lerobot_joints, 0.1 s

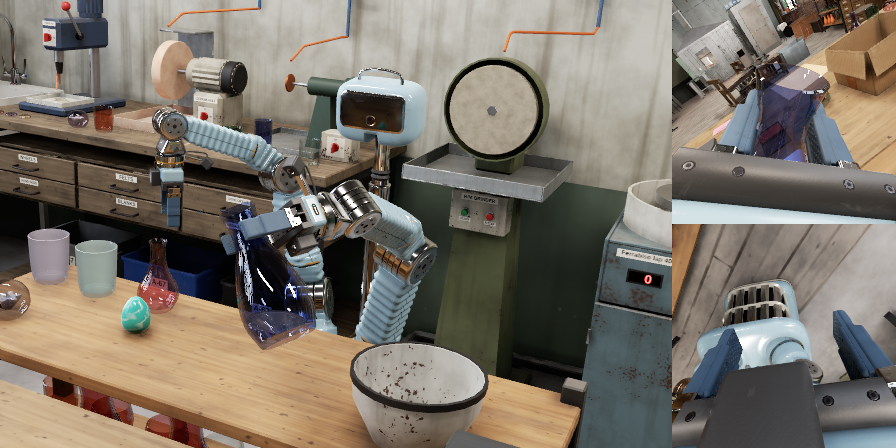R joints -61 14 -50 65 -9 109 8, 425 -202 936, 0 0 -100, 0 -100 0, 94. L joints 6 -8 -26 61 18 31 105, 444 627 1155, 91 41 -3, 30 -72 -63, 45. Torso joints 248. Camera 703 1730 1530, -33 -90 -30, -94 32 6
{"right_j1.pos": -60.8, "right_j2.pos": 14.5, "right_j3.pos": -50.5, "right_j4.pos": 65.3, "right_j5.pos": -9.0, "right_j6.pos": 109.0, "right_j7.pos": 8.3, "right_grip.pos": 100, "left_j1.pos": 6.5, "left_j2.pos": -7.5, "left_j3.pos": -25.7, "left_j4.pos": 60.7, "left_j5.pos": 17.8, "left_j6.pos": 31.4, "left_j7.pos": 104.9, "left_grip.pos": 48, "t1.pos": 248.4}

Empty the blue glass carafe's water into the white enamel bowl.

{"right_j1.pos": -60.9, "right_j2.pos": 14.3, "right_j3.pos": -50.5, "right_j4.pos": 65.7, "right_j5.pos": -9.1, "right_j6.pos": 108.8, "right_j7.pos": 8.4, "right_grip.pos": 100, "left_j1.pos": 3.7, "left_j2.pos": -11.4, "left_j3.pos": -30.1, "left_j4.pos": 61.9, "left_j5.pos": 12.3, "left_j6.pos": 30.4, "left_j7.pos": 100.0, "left_grip.pos": 38, "t1.pos": 249.4}
